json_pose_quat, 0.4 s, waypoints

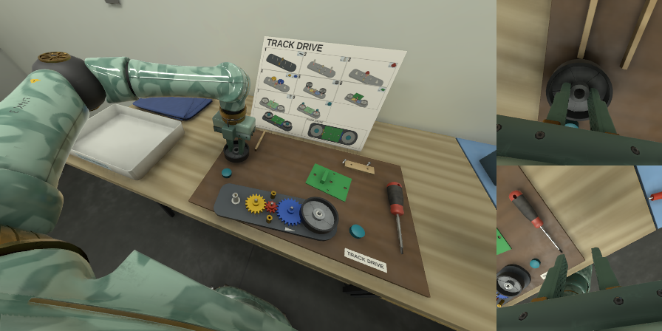R 411 -349 191, 0 0 -100, -34 -94 0, 35. L 516 202 41, 1 0 -100, 0 -100 0, 25. Base. Camera 176 28 426, 59 23 -78, 36 -93 0
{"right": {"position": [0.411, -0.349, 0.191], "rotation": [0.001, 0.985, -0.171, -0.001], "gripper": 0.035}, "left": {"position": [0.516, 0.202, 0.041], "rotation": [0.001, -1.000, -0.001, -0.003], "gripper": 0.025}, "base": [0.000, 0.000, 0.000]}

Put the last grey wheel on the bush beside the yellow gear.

{"left": {"position": [0.502, 0.196, 0.078], "gripper": 0.001}}
